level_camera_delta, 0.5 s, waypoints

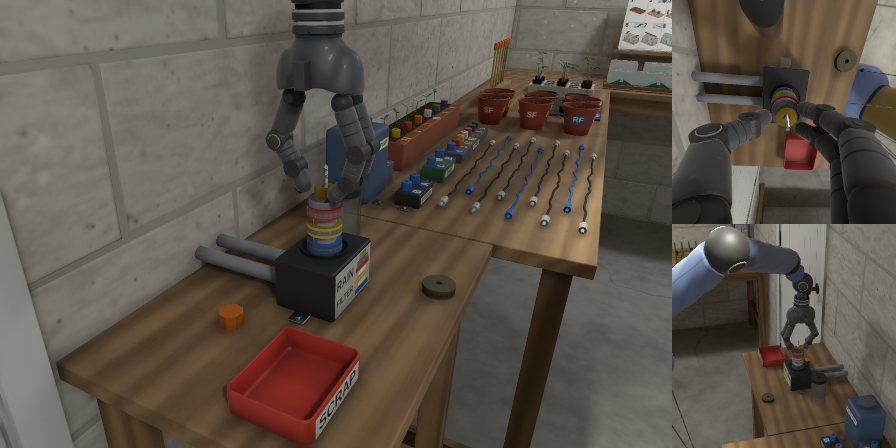R -14 225 612, 3 100 -1, 90 -3 -44, 32, tips 0 -28 176, 15 27 178, -15 27 178. Camera 398, 1 42 91, 100 -2 0

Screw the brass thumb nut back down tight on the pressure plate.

R501500497501381500499t500500500i500499500m500500500
